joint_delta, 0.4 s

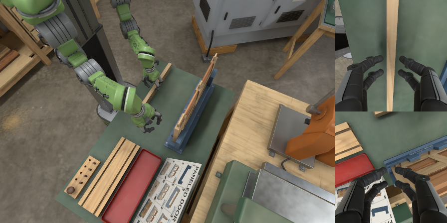R joints 18 -14 96 39 136 146 39, 528 -278 253, 22 17 -96, 28 93 24, 17, tips 18 -17 146, 18 16 146, -18 17 147, -18 -17 146. L joints -37 -32 63 80 125 136 -15, 363 -1 72, 9 0 -100, 100 0 9, 34, tips 18 25 147, 18 -25 146, -18 -25 146, -18 25 146. Torso joints 688. Base. Camera 712 -497 972, -19 38 -91, 88 47 1

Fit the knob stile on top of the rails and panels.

R635441497502594456235501t500501500i500500500m500500500r500500500 L500500500500500500500499t500500500i500500500m500499500r500499499 B500500500
